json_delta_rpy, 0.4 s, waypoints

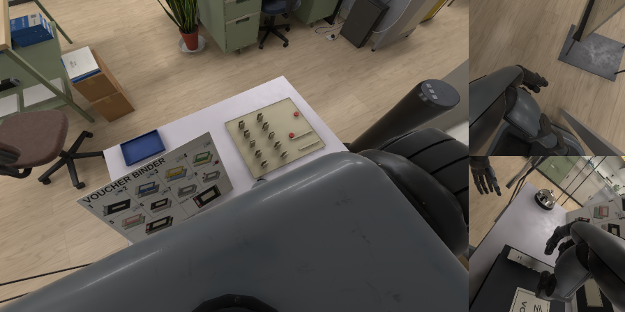R 150 -2 783, 1 2 -100, 13 99 2, 15, tips 17 24 107, 26 68 109, 6 44 74, -13 40 67. L -86 326 582, 69 -11 -72, 56 -54 62, 96, tips 17 13 122, 29 -106 123, 6 -107 125, -18 -107 121. Base. Head -25 66. Camera 104 -25 1502, 37 -17 -91, -42 -91 0

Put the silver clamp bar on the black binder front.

{"right": {"position": {"x": 0.1, "y": 0.5, "z": 19.3}, "rotation": {"roll": 0.0, "pitch": 0.1, "yaw": 0.0}, "thumb": {"thumb_x": -0.1, "thumb_y": -0.5, "thumb_z": -0.2}, "index": {"index_x": 0.2, "index_y": 0.0, "index_z": 0.0}, "middle": {"middle_x": 0.0, "middle_y": 0.0, "middle_z": 0.1}, "ring": {"ring_x": 0.0, "ring_y": -0.1, "ring_z": -0.1}}, "left": {"position": {"x": 0.1, "y": -0.2, "z": 0.0}, "thumb": {"thumb_x": -0.1, "thumb_y": -0.1, "thumb_z": 0.0}, "index": {"index_x": 0.0, "index_y": 0.1, "index_z": 0.0}, "middle": {"middle_x": 0.0, "middle_y": 0.1, "middle_z": 0.0}}}
